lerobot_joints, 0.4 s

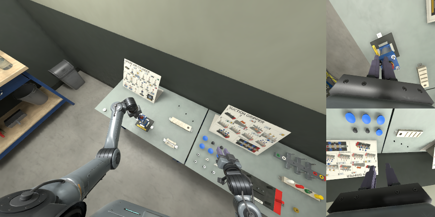R joints -38 12 11 136 -20 -51 26, 363 -300 314, 71 0 -71, 0 100 -1, 30. L joints 16 4 17 74 -66 -92 -92, 484 304 171, 0 0 -100, 64 -77 0, 13. Torso joints 700. Base. Head 15 64. Camera 220 16 992, 42 11 -90, 26 -97 0
{"right_j1.pos": -38.5, "right_j2.pos": 12.0, "right_j3.pos": 11.5, "right_j4.pos": 136.2, "right_j5.pos": -20.5, "right_j6.pos": -51.0, "right_j7.pos": 26.4, "right_grip.pos": 32, "left_j1.pos": 16.2, "left_j2.pos": 3.7, "left_j3.pos": 17.4, "left_j4.pos": 73.9, "left_j5.pos": -65.8, "left_j6.pos": -91.6, "left_j7.pos": -92.1, "left_grip.pos": 14, "t1.pos": 699.8, "forward.pos": 0.0, "left.pos": 0.0, "turn_left.pos": 0.0, "pan.pos": 15.0, "tilt.pos": 64.0}

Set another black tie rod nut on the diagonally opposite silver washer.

{"right_j1.pos": -38.4, "right_j2.pos": 12.0, "right_j3.pos": 11.5, "right_j4.pos": 136.2, "right_j5.pos": -20.5, "right_j6.pos": -51.0, "right_j7.pos": 26.4, "right_grip.pos": 32, "left_j1.pos": 10.6, "left_j2.pos": 1.1, "left_j3.pos": 16.7, "left_j4.pos": 81.9, "left_j5.pos": -41.7, "left_j6.pos": -92.7, "left_j7.pos": -61.2, "left_grip.pos": 14, "t1.pos": 699.8, "forward.pos": 0.0, "left.pos": 0.0, "turn_left.pos": 0.0, "pan.pos": 15.1, "tilt.pos": 64.0}
